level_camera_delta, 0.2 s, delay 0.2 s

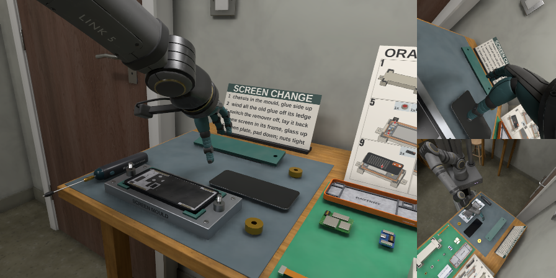R 21 201 530, 26 95 16, 30 -24 92, 81, tips 12 -9 104, 18 87 105, 3 88 105. Base. Camera 286, 1 34 94, 100 -2 0

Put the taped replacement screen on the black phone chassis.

R556511464505528497500t500499500i500500500m500499500 B500500500
